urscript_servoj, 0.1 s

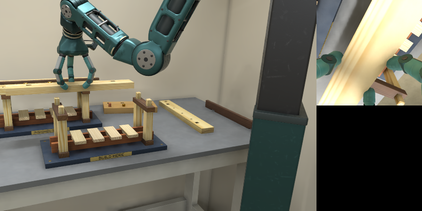R joints -3 18 107 -26 -98 -142, 494 -22 202, -5 5 -100, -71 71 7, 63, tips 0 -50 153, 31 18 151, -30 17 151. Torso joints 812. Base. Camera -77 783 425, 32 -90 -28, -94 -34 5
servoj([-0.0441, 0.3209, 1.8673, -0.4540, -1.7119, -2.4867])
rq_move(146)
set_thumb([0.000, -0.050, 0.153])
set_index([0.031, 0.018, 0.151])
set_middle([-0.030, 0.017, 0.151])
set_torso([0.812])
set_base([0.000, 0.000, 0.0000])

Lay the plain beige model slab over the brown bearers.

servoj([-0.0186, 0.2042, 2.1105, -0.4522, -1.8182, -2.5622])
rq_move(171)
set_thumb([0.000, -0.030, 0.149])
set_index([0.020, 0.012, 0.148])
set_middle([-0.020, 0.011, 0.148])
set_base([0.000, 0.000, -0.0005])
